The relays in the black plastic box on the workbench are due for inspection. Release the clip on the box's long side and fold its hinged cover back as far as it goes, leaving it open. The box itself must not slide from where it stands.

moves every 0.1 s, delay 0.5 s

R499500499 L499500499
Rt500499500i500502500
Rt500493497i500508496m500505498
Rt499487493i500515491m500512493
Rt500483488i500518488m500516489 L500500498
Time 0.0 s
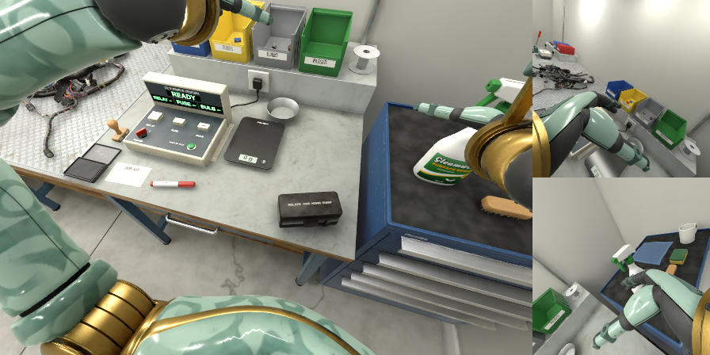C556 R564555315474538589595527516081t513490603i518589604m503590605e588537231 L488531338563545563573494432080t513510603i518411604m503411605e429531277

Rt499485489i500516488m500516489
Rt499491491i500509492m500511491
Rt500495496i500505494
Rt501498498
hold
R499501498500498499500i500501499
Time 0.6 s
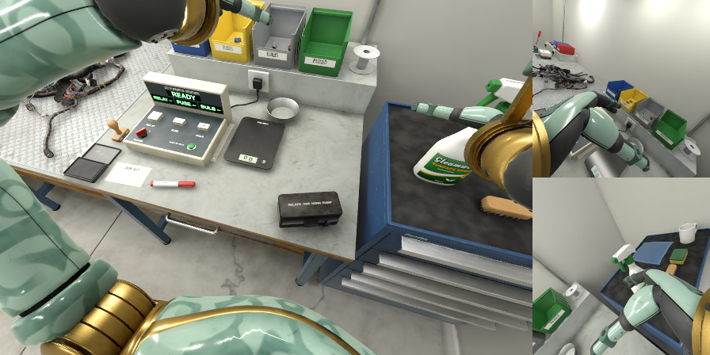C556 R564555315474538589595527516081t512478597i518599599m503600600e588537231 L488531338563545563573494432080t513510603i518411604m503411605e429531277

R499504498500495498500
R498506499500493496500
R498509500499490494500
R497511500499487493500
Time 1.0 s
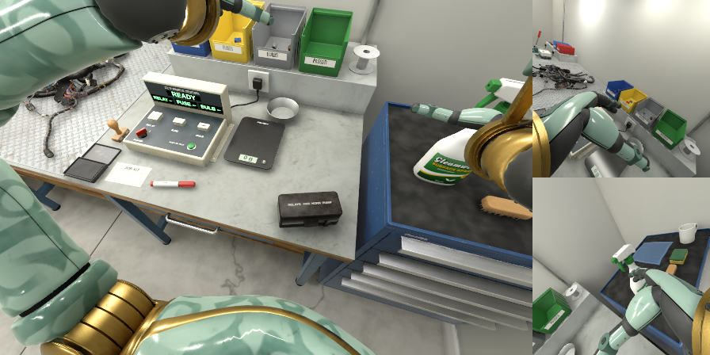C556 R564555315474538589595528516081t512469590i518609591m503610591e588537231 L488531338563545563573494432080t513510603i518411604m503411605e429531277

R497511499499486493500
R497511499499486493500
R497512499499486493500
R496512500499486492500
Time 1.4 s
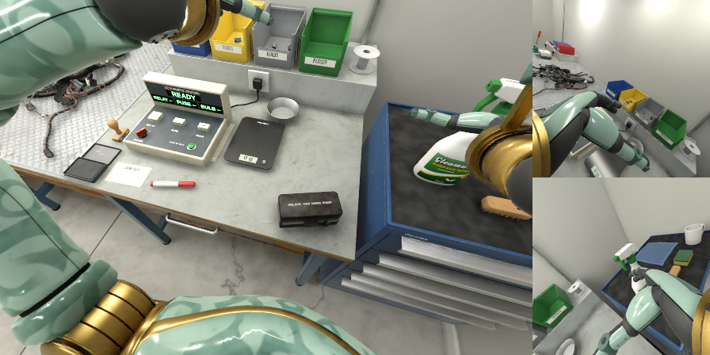C556 R564557315468540586594523524081t513469589i518610590m503610591e591540229 L488531338563545563573494432080t513510603i518411604m503411605e429531277

R496512500499486492500
R496511500499485493500
R496511500498485493500
R496511500499486492500
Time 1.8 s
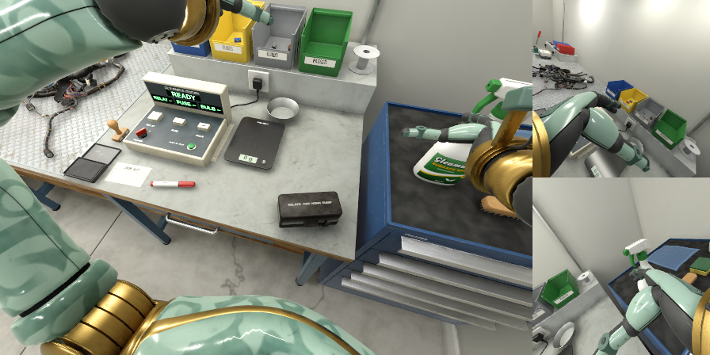C556 R562562315455545577589513544081t513469589i518610590m503610591e594546227 L488531338563545563573494432080t513510603i518411604m503411605e429531277

R496512500499486492500
R495512500499486493500
R495512500499486493500
R495512500499486492500
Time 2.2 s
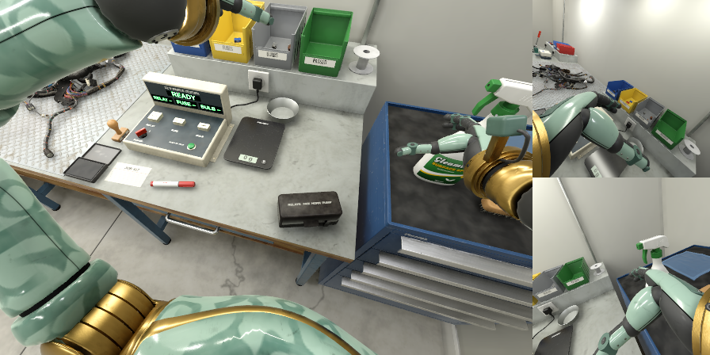C556 R561567315446551567580505560081t513469589i518610590m503611591e596549225 L488531338563545563573494432080t513510603i518411604m503411605e429531277

R495513500498486492500
R493518500498485492500
R490525500499485492500
R488532500499486492500
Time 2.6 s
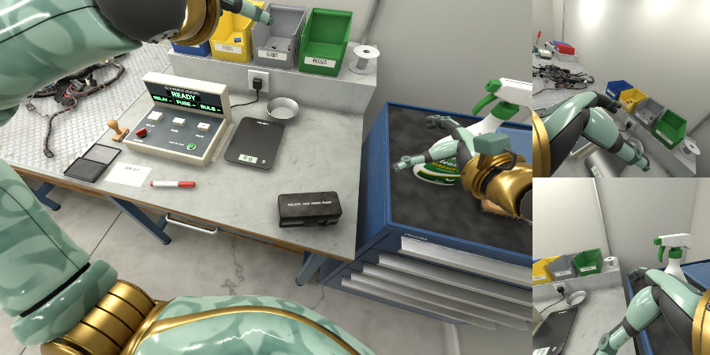C556 R559574315439560551563498578081t513469589i518610590m503611591e597552225 L488531338563545563573494432080t513510603i518411604m503411605e429531277

R486538500499486492500
R485542500499486493500
R485544500499486493500
R487542500499487493500
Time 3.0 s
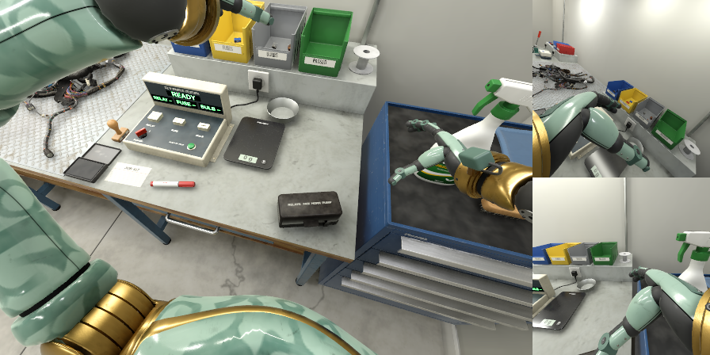C556 R556581315437569535543493590081t513469589i518610590m503611591e597552228 L488531338563545563573494432080t513510603i518411604m503411605e429531277

R489538500499488493500
R491531500499490494500
R493523499500492495500
R495516498500494497500
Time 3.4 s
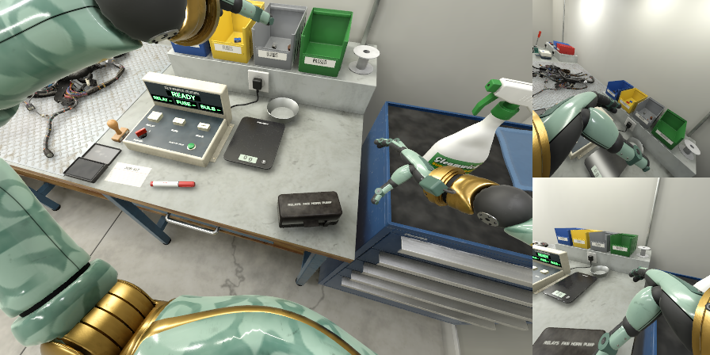C556 R551599315439576521521491597081t513469589i518610590m503611591e596555237 L488531338563545563573494432080t513510603i518411604m503411605e429531277

R496509499500497498500
R497504498500499499500
hold
hold
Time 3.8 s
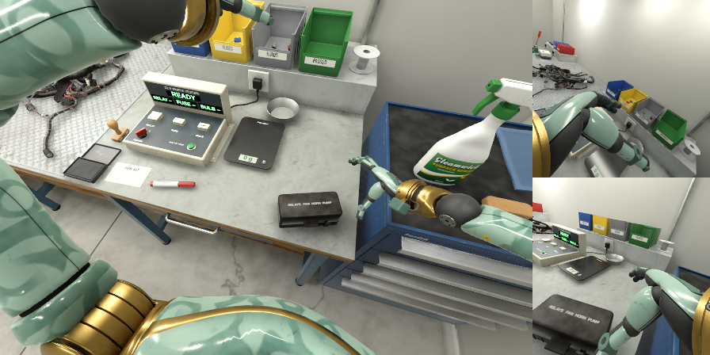C556 R547615316443582509503491600081t513469589i518610590m503611591e594559244 L488531337563545563573494432080t513510603i518411604m503411605e429531276

hold
hold
hold
R497500497
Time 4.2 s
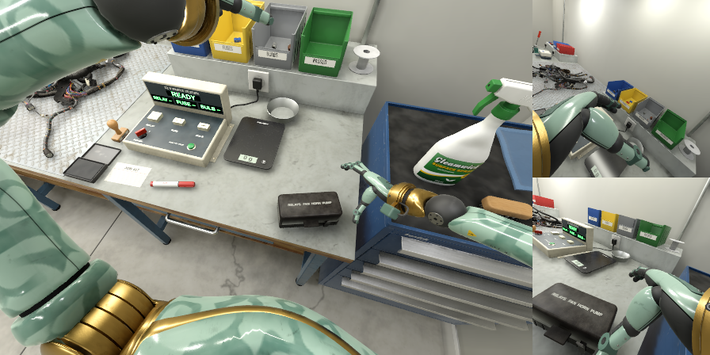C556 R546618316445583507498491600081t513469589i518610590m503611591e594561245 L488531337563545563573494432080t513510603i518411604m503411605e429531276

hold
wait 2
R494508498t500506505i500492506m500493506e497503507
R490516498t500512509i500487509m500488509
R487520498500499500500i500487509m500488509
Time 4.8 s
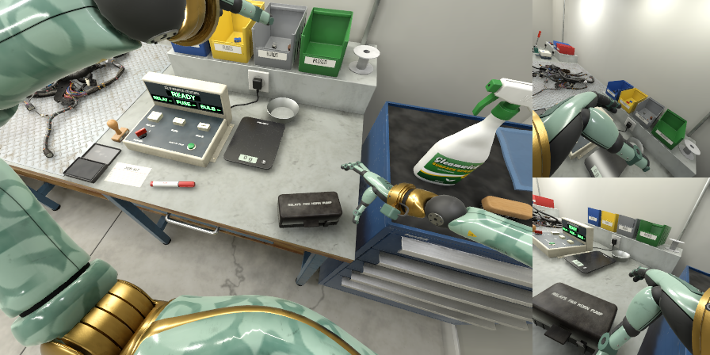C556 R546619315445583507499491600081t513469589i518610590m503611591e594560246 L488531337563545563573494432080t513510603i518411604m503411605e429531277

R487522498t500508506i500495504m500495504
R489521498t500504503i500497503m500495503
R490519498t500503502i500498502m500497502
R492515497t500499499i500496502
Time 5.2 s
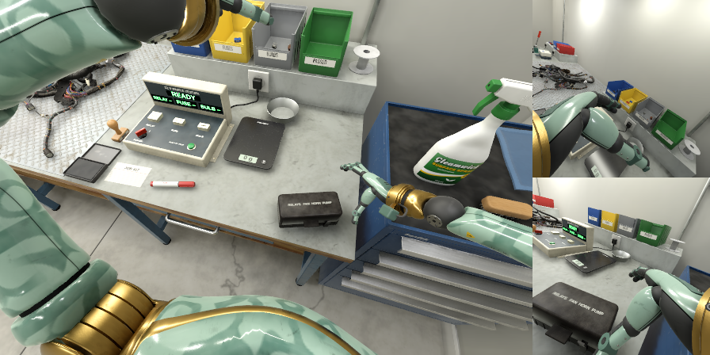C556 R545621315445583507498491600081t513471591i518607593m503608593e594563247 L488531337563545563573494432080t513510603i518411604m503411605e429531277

R494511498t500508502i500487504m500493502
R496506498t500498499i500499500m500500501
R498502498500501500500t500504502i500498501m500499501
Rt500513504i500494502m500496501
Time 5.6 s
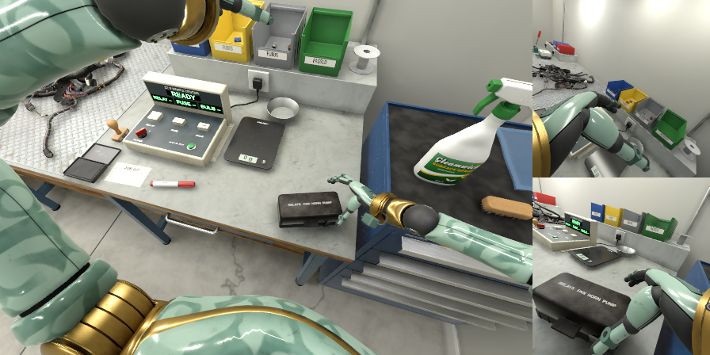C556 R540630315445583506498491600081t513482599i518598599m503598600e594574248 L488531337563545563573494432080t513510603i518411604m503411605e429531276

Rt500499500i500504499m500501499
Rt500499500i500500501m500497502
Rt500494498i500494502m500491502
Rt500498499i500488503
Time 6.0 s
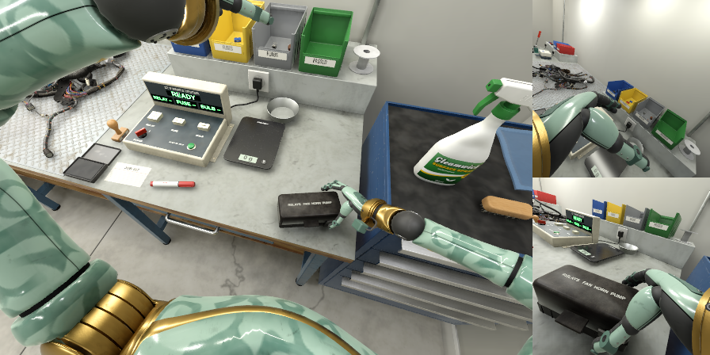C556 R538634315445583506498491600081t513484600i518591602m503594602e593578248 L488531337563545563573494432080t513510603i518411604m503411605e429531276

Rt500499500i500493502m500494501
Rt500515504i500495501m500501500
Rt501531504i499487502m500497500
Rt501543501i499477502m500491500
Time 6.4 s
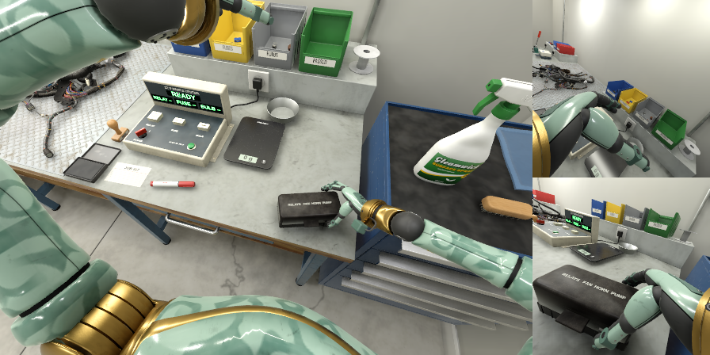C556 R538634315445583507499491600081t513486601i518592603m503593603e593578249 L488531337563545563573494432080t513510603i518411604m503411605e429531277

Rt501535500i499476502
Rt501536498i499472500m500484500
Rt501530499i500475500m500486500
Ri500474500
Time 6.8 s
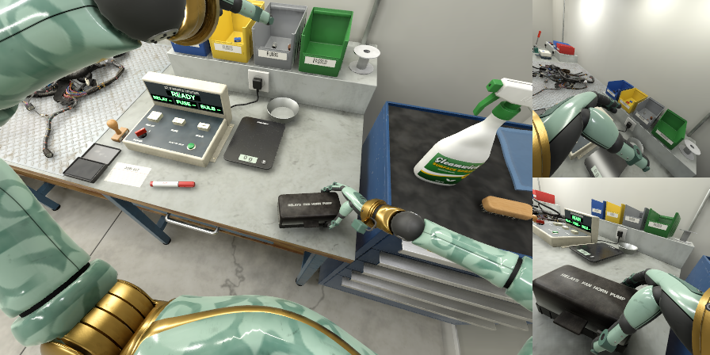C556 R538634315445583507499491600081t513487602i518584605m503585605e593578248 L488531337563545563573494432080t513510603i518411604m503411605e429531276

Rt501530500i500480501m500490500
Rt500528501i499482501m500491500
R498500498499500500500t500524501i499485501m500493500
R497499500494499500500t499522501
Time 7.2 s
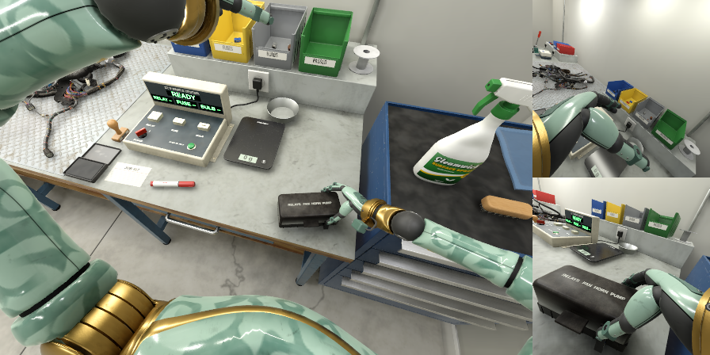C556 R538634315445583506499491600072t513496605i518581605m503582605e593578249 L488531338563545563573494432080t513510603i518411604m503411605e429531277

R497498502490499499500t500522501i500483501
R499497504489500498500t500521501i500484501e482470524
R499497505490501498500t500520501i500486501m500493500e486483516
R498497503490501499500t499519502i499488501m500495500e494499507
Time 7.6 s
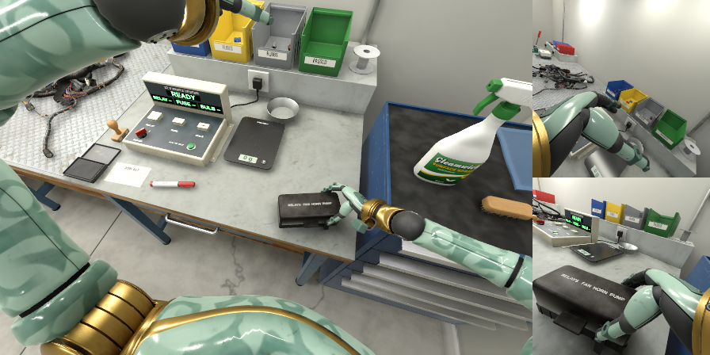C556 R538634315445583506499491600073t513495604i518581605m503581605e593578248 L488531337563545563573494432080t513510603i518411604m503411605e429531276

R498498500493500501500t500518502i499489501m500496500
Rt501516502i499490501
Rt502516502i499489501
Rm500496500
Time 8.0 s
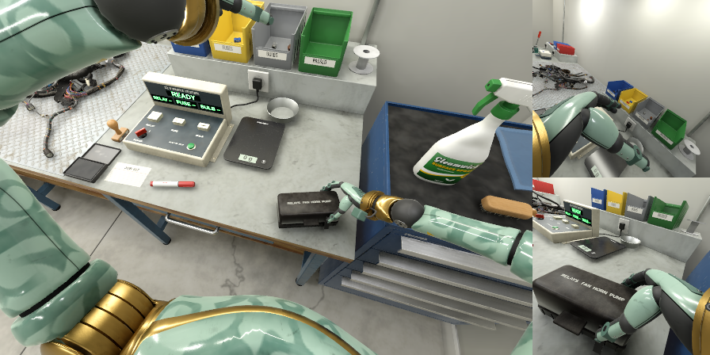C556 R538633317446584494498506600073t513495604i518580605m503580605e588566257 L488531337563545563573494432080t513510603i518411604m503411605e429531277

hold
hold
Rt501509502i500493501m500498501
Rt500502500i500499500m500499500
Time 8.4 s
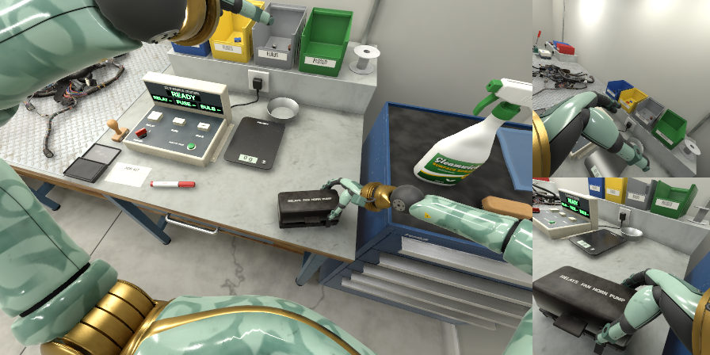C556 R538632317446583488498513599073t512494604i518580605m503581605e587567257 L488531338563545563573494432080t513510603i518411604m503411605e429531276

Rt500499500i500501500m500501500
Rt500498500i500502500m500502500
Rt500497500i500503501m500504500
Rt500497499i500506499m500507500
Rt501491495i500513495m500513496
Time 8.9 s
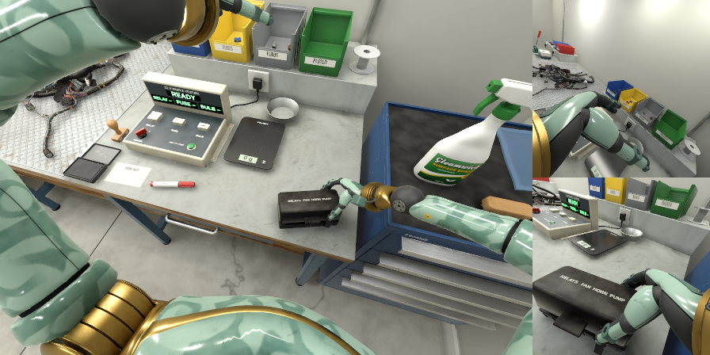C556 R538632317446583488498513599074t512494604i518580605m503581605e588567257 L488531337563545563573494432080t513510603i518411604m503411605e429531276

R499500499t501491495i500512494
Rt501492495i500508496m500507497
Rt502500499i500501499m500502499
R499499498501500500500t500503501
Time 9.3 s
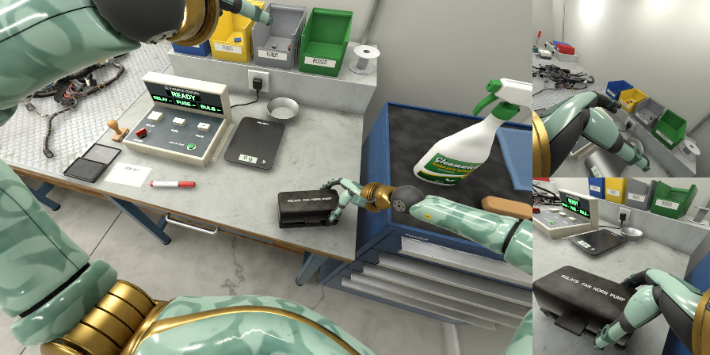C556 R538632317446583488498513599081t512488603i518587605m503585605e588567257 L488531337563545563573494432080t513510603i518411604m503411605e429531277

R499497497505500500500t500504502
R500495498510501499500
R498493496511500501500
R494493493511498502500e513517486
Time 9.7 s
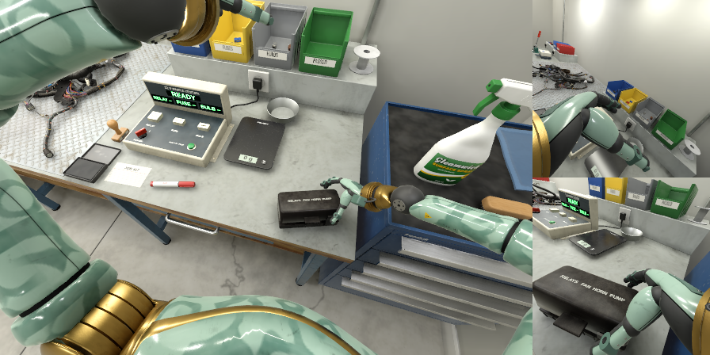C556 R538632317446583488498514599081t513479598i518597600m503596602e588567257 L488531337563545563573494432080t513510603i518411604m503411605e429531276

R495495493513500502500
R497496493515501503500
R496498490516501505500
R493500489516501506500
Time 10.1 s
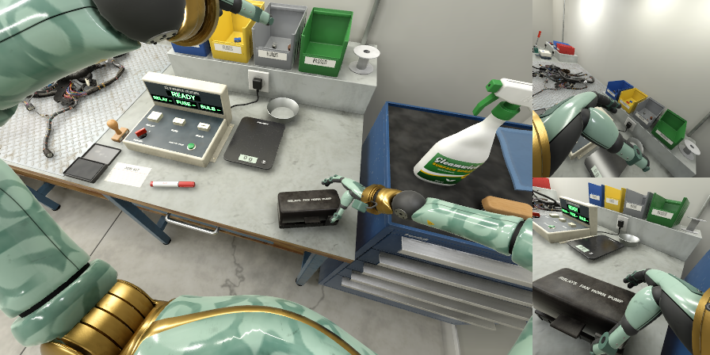C556 R538630318446584496499504600081t513483600i518596600m503596602e587564257 L488531337563545563573494432080t513510603i518411604m503411605e429531276

R490502489515501506500
R488504490515501506500
R486505491515501506500
R485506493514501506500
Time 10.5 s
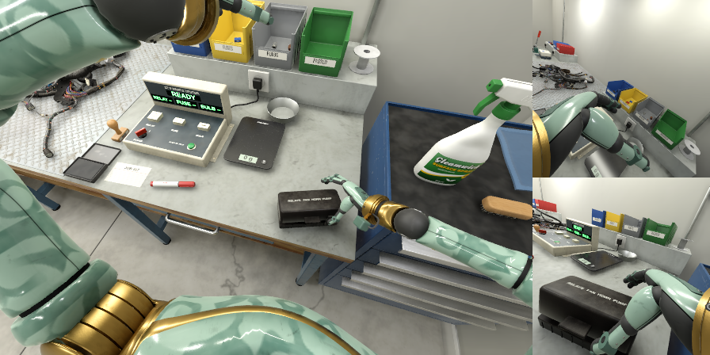C556 R536628315441579516499480598081t513483600i518595600m503596602e595581244 L488531337563545563573494432080t513510603i518411604m503411605e429531276

R487506499513502506500
R490505506512502505500
R493497509508501503500
R497488508
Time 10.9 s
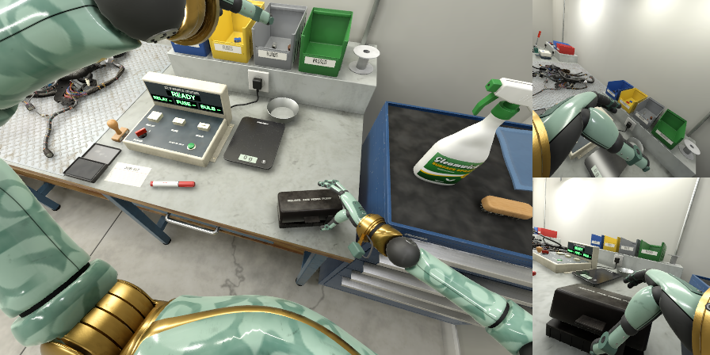C556 R532628312435569532503461592081t513483600i518595600m503596602e594595236 L488531338563545563573494432080t513510603i518411604m503411605e429531277

R500481509500502500500
R501477512500504500500t502500500
R501476517500505500500
R501476522500505500500
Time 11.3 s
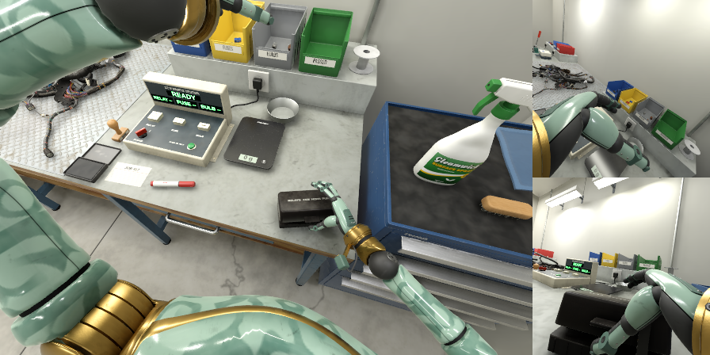C556 R527630314431557545509445583081t513483600i518595600m503596602e585611229 L488531338563545563573494432080t513510603i518411604m503411605e429531277

R500480527500506500500t500501501
R500485530500506500500
R500492530501506500500t499502501
R501498529501506500500t498502500
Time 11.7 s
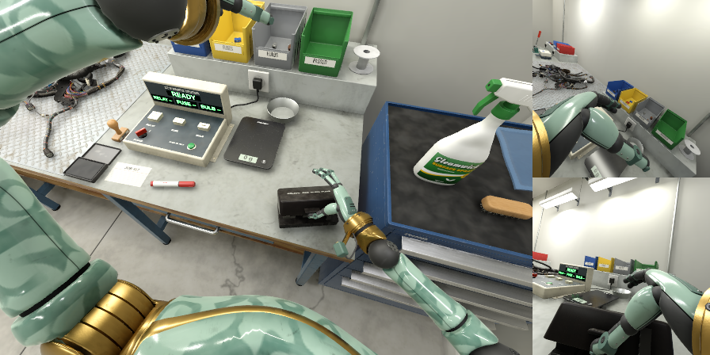C556 R527620321433556549514445582081t514483599i518595600m503596602e586608236 L488531338563545563573494432080t513510603i518411604m503411605e429531277

R501501525500505500500t499501500
R500503520500504500500t499500500
R500504514
R501504509500502500500
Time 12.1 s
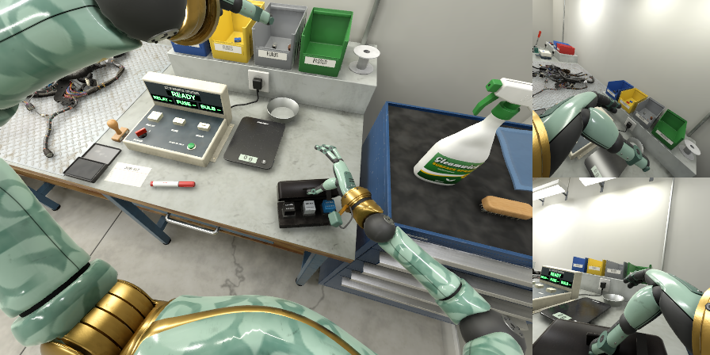C556 R527613332437556554520445581081t514483600i518595600m503596602e584605245 L488531338563545563573494432080t513510603i518411604m503411605e429531277

R501503505
R500502502
R501501500501501500500
hold
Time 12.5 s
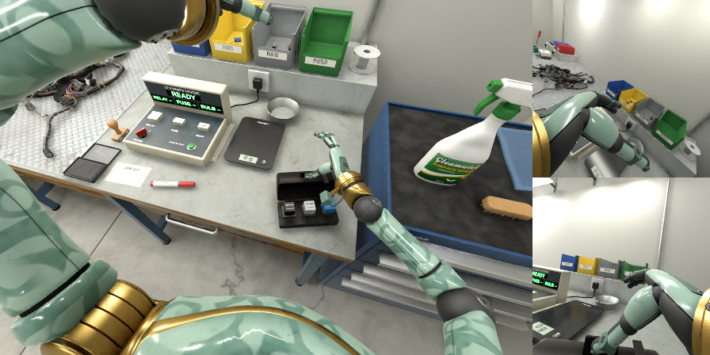C556 R528614344441556558525445579081t513484600i518595600m503596602e577605253 L488531337563545563573494432080t513510603i518411604m503411605e429531276

hold
hold
hold
hold
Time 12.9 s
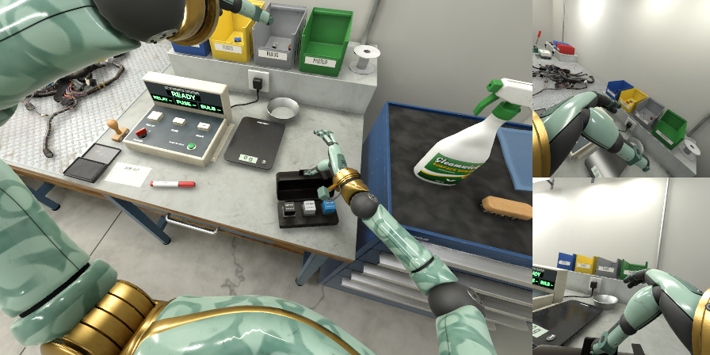C556 R528615346442556559527444579081t513483600i518595600m503596602e576606254 L488531337563545563573494432080t513510603i518411604m503411605e429531276

R501500499
hold
R501500499
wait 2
R501498497t498501500
R501495493e502500498
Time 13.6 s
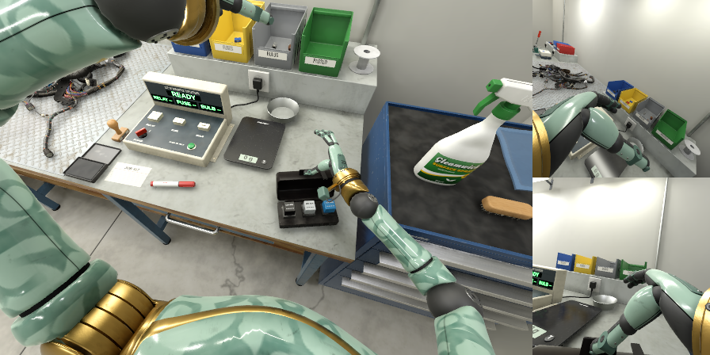C556 R528616346442556559527444579081t514483600i518595600m503596602e576606254 L488531338563545563573494432080t513510603i518411604m503411605e429531277

R503487489e508496496
R507478485t500499500e515489495
R511472478t501499500e522484490
R515471471e525482484
R517475466e525483478
R517481466e522485475
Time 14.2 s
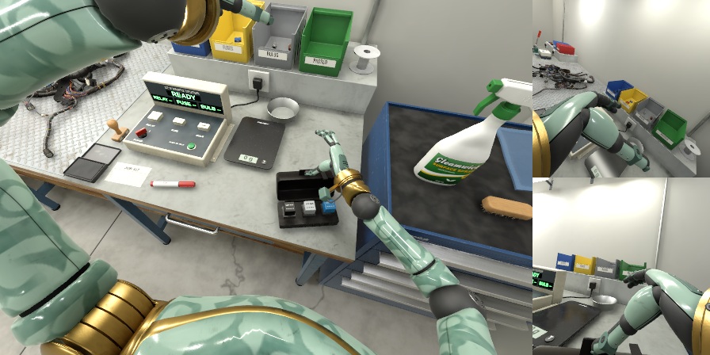C556 R529613344442556559527444579081t512484600i518595600m503596602e578605253 L488531337563545563573494432080t513510603i518411604m503411605e429531276

R513489475e515489480
R508494485e508493488
Re503497496
R500500498
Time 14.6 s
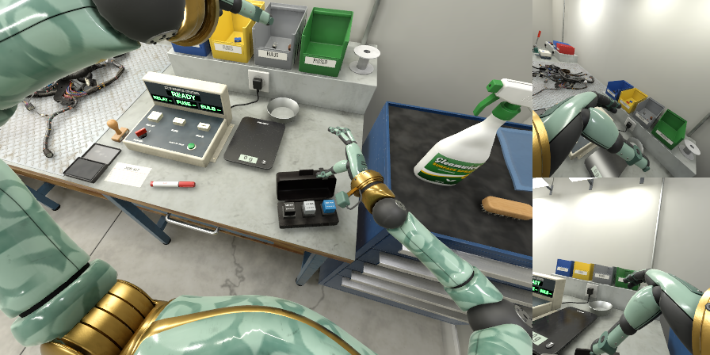C556 R535601332442556559527444579081t513483600i518595600m503596602e589598245 L488531337563545563573494432080t513510603i518411604m503411605e429531276

R499500499
hold
hold
hold
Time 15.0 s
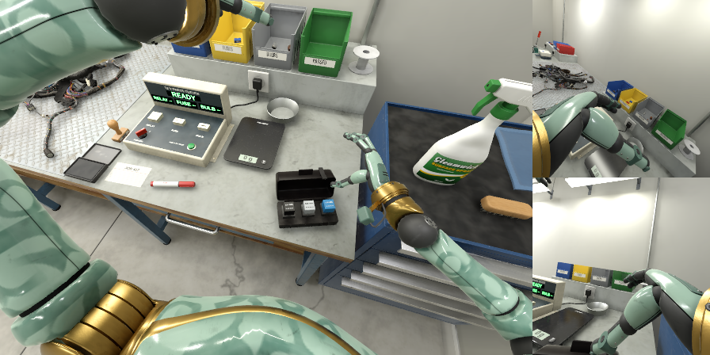C556 R539598326442556559527444579081t513483600i518595600m503596602e593595239 L488531338563545563573494432080t513510603i518411604m503411605e429531277

hold
hold
hold
hold
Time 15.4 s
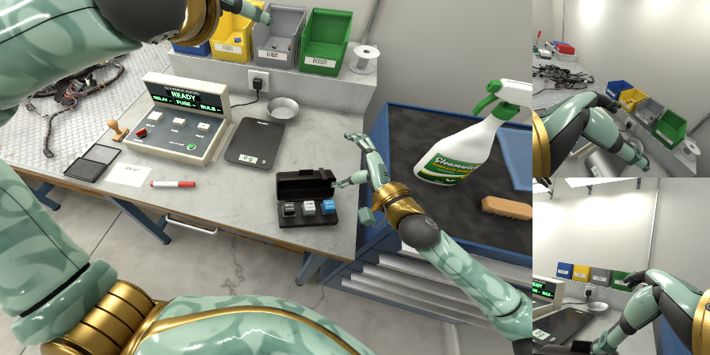C556 R539598325442556559527444579081t513483600i518595600m503596602e593595239 L488531338563545563573494432080t513510603i518411604m503411605e429531277

hold
hold
hold
hold
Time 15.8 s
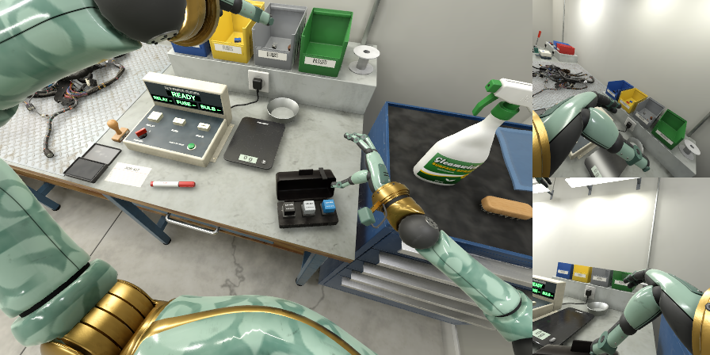C556 R539598325442556559527444579081t513483600i518595600m503596602e593595239 L488531338563545563573494432080t513510603i518411604m503411605e429531277

hold
hold
hold
hold
